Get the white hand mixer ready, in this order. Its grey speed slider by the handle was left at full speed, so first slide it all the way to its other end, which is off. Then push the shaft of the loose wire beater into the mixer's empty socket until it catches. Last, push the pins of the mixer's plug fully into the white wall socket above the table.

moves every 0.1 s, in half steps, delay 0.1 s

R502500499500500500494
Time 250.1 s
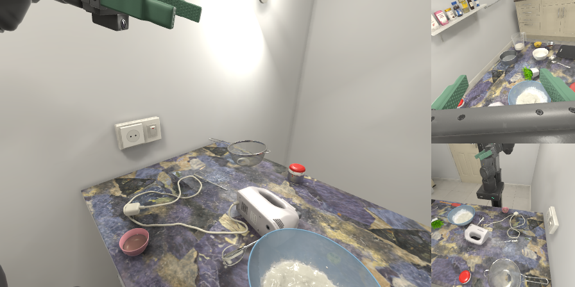C524 R492489322595530488482518403110e448433248

R511510506506506504500
R529524516514516511484
R549540529521528519500
R565552539531538526474
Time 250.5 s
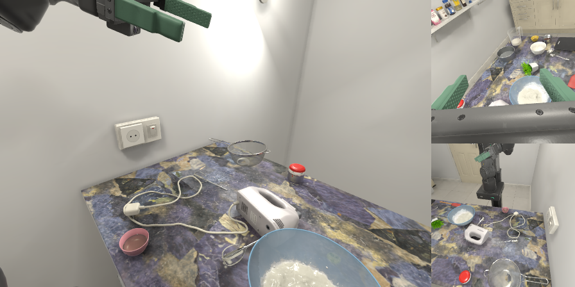C524 R498494325590539481470525408110e446433255

R574562544534542529500
R576566545537542530466
R575576548538544532500
R573586549538544532496
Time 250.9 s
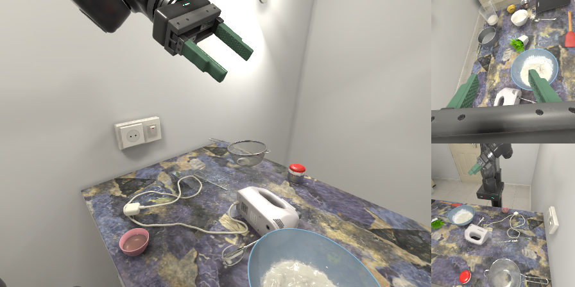C524 R514508335570564468436536432076e448434275

R570594550537542530500
R566600548533540527500
R561606545533538525500
R558610543531536526500
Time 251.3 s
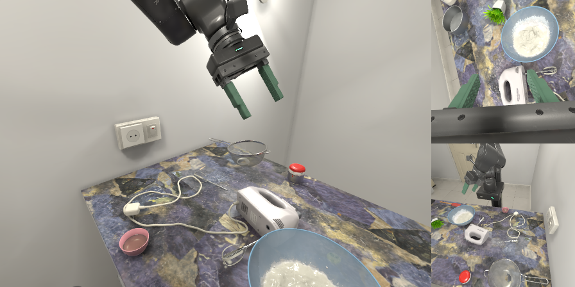C524 R528530346544584469412533465072e460440294

R555610542530532524500
R552612540529530522497
R549612538527530521497
R549612538527530521500
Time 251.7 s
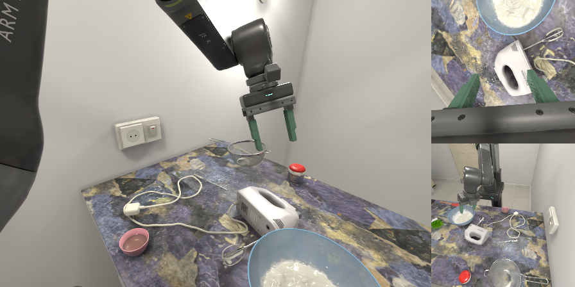C524 R541558356519596481402519496071e475450309

R549612538527530521500
R549612538526530519500
R544604536523528518500
R534594529520522515500
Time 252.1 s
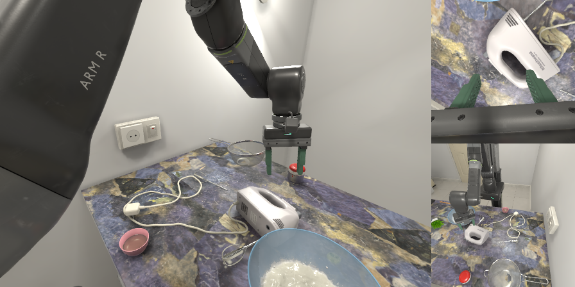C524 R550579363504600494402505518069e492464319

R521572517515514509500
R508552508
R500528500
R497512499
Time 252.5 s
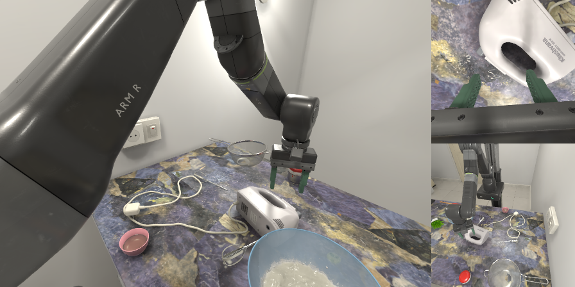C524 R553591366500600500403500524069e498472323

hold
hold
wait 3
R498496496
hold
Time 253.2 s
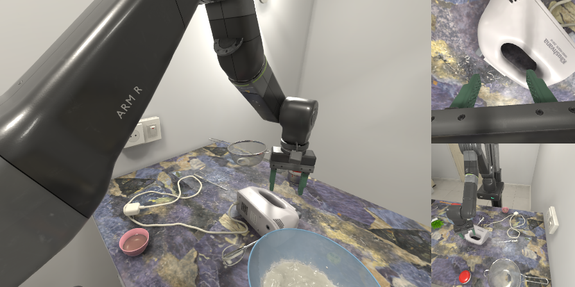C524 R553591366500600500403500524069e498472323

hold
hold
R502520495
R505544491
R506558493
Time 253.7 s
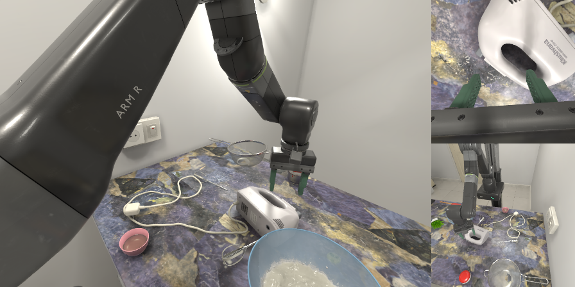C524 R554594365500600500403500524069e500474324

R503558497
R499548498
R498532496
R499514498
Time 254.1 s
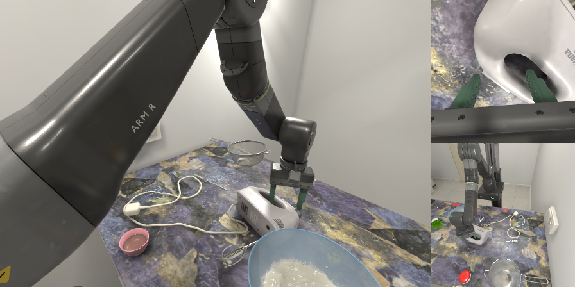C524 R554606364500600500403500524069e503480327

R499504498
hold
R499498498500500500491
hold
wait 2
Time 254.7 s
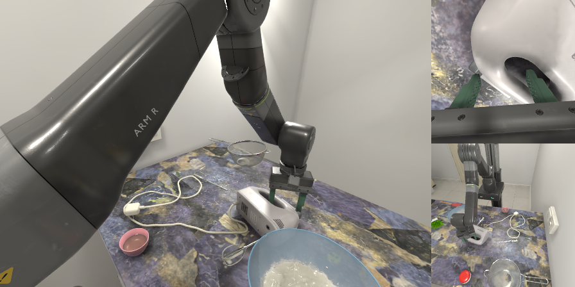C524 R554607364500600500403500524069e503481327

hold
R497498499500502500497
hold
R499498498500500500500
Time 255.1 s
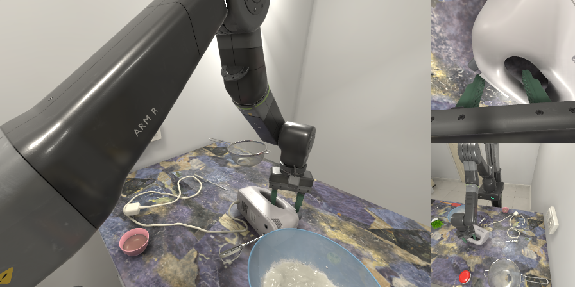C524 R554607364500600500403500524058e503481327

R500498500500498500495
R498498501500492500500
R497500503500486500496
R495500504500480500500
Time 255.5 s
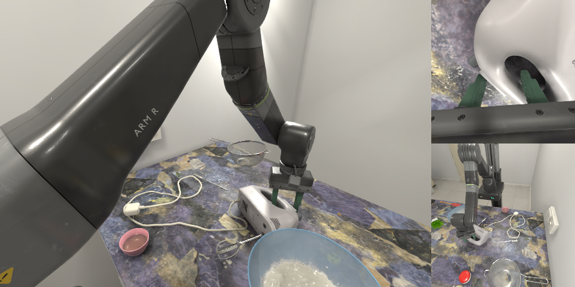C524 R554607365500600500401500517049e503481328

R496498506500478500495
R496498506500476500500
R495498504500476500496
R495498504500474500500
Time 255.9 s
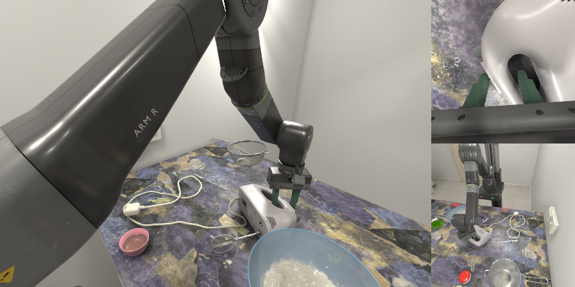C524 R553607366500600499400500498041e502481328

R495498504502472499495
R498498505502468499500
R498498505500470500500
R499500503500482500500
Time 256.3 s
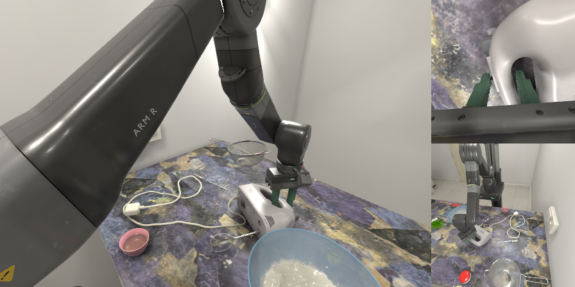C524 R553607368500600500403500476038e502481329

hold
R499498498
R499498498500500500500
hold
hold
R499498498500500500507
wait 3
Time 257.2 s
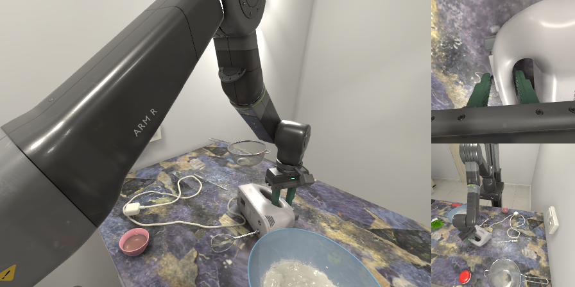C524 R553607368500600500403500475037e502481329

hold
hold
R499486498
R499458498
R489430505497496497500
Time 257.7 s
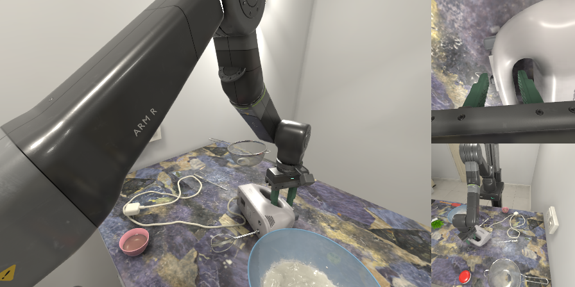C524 R553605367500600500403500475045e501479328

R470418517491490493500
R447430534484482487495
R422460551474474481500
R403486564468466477493
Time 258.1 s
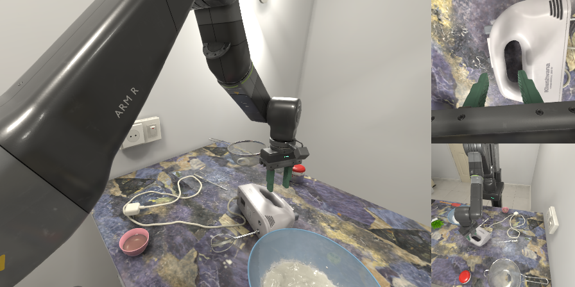C524 R545590373508599491406504466045e488472330

R399498568465464476500
R401506567466464478493
R402516566468466477500
R404524566468466477500
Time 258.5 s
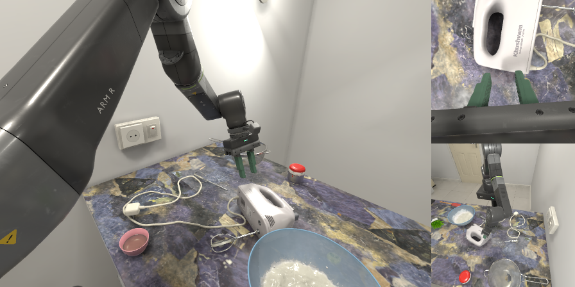C524 R523590388530591472420507441036e469480344

R406532565468466477500
R413536562471468478500
R425534552475472483500
R441528541481478486500
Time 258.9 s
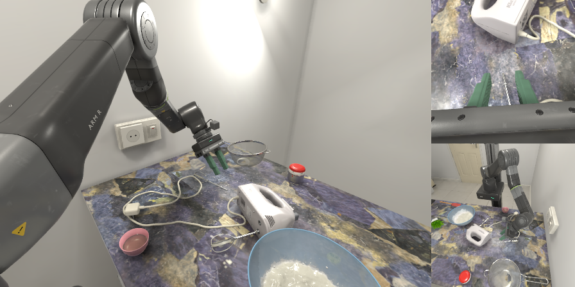C524 R504597402552576462438504422036e452496357

R458520529486486489500
R474510516492492492500
R489504505
R499500498500498500500
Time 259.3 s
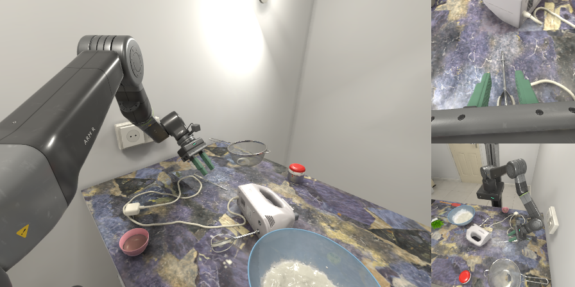C524 R496601408561569461446500416036e446504360

hold
hold
R499498498
R501500497500500500492
R509514492
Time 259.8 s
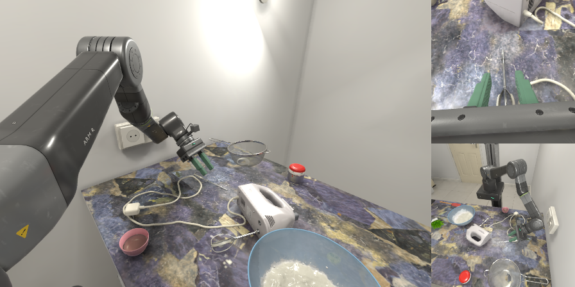C524 R496602408561569461446500416036e446504360

R521530484501500502486
R526538480
R524540481
R518534486
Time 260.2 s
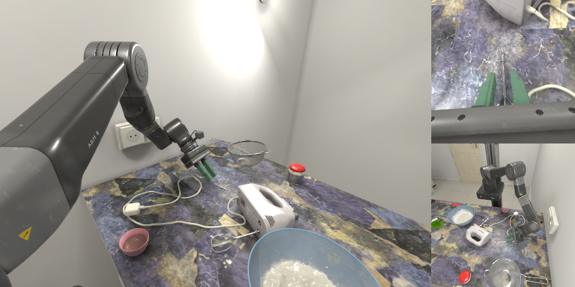C524 R501609405561569461446500416022e450507361

R511524491
R504510494
R500504496
hold
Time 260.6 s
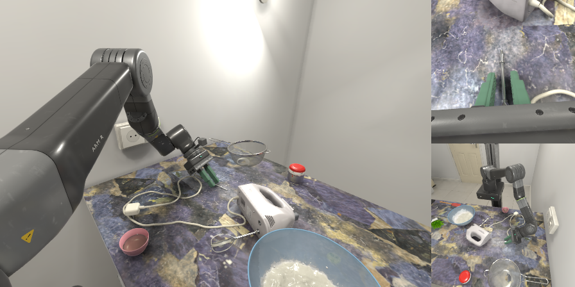C524 R502613403561569461446500416022e451509362

R501498497500500500478
hold
hold
hold
hold
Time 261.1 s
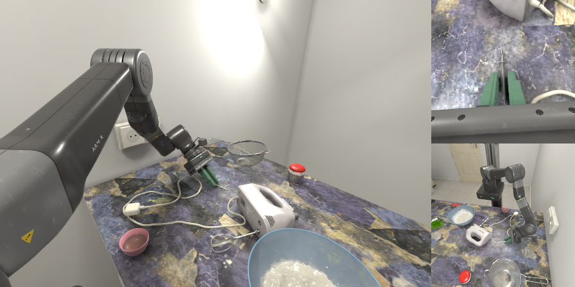C524 R502613403561569461446500416004e451510362

R499498498
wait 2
R499472498
R499444494499498498500
R504420474491490500500
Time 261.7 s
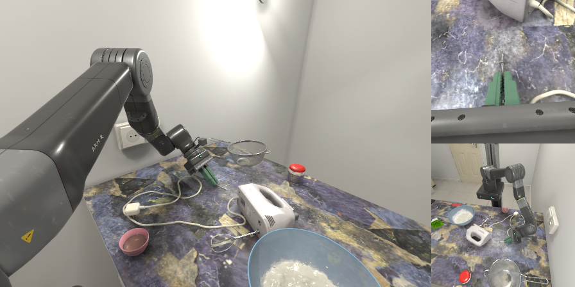C524 R502609403561569461447500415004e451505360

R508414448482482499500
R513422420474472500500
R515438400465462500500
R518452390461458500500
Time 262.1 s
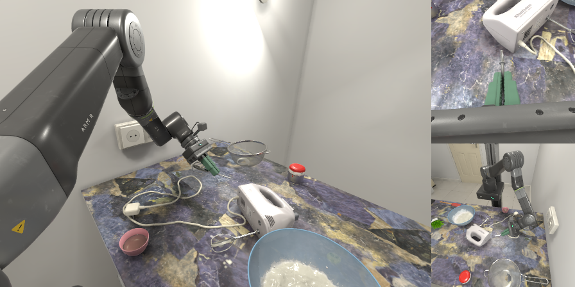C524 R504593391568563462462487409004e450486351

R517460388458458499500
R519474387458458499500
R517488388461458500500
R517502388461458500500
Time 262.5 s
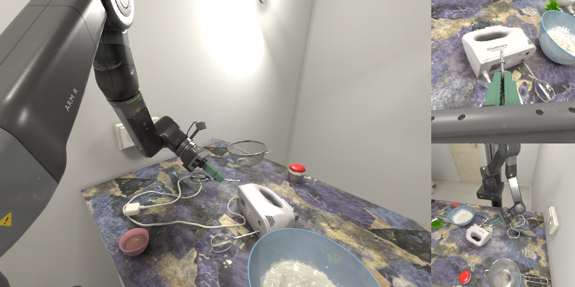C524 R508586367580552469492458410004e451475343

R518512390461458500500
R517524399463460501500
R515532413468466501500
R513544444478478501500
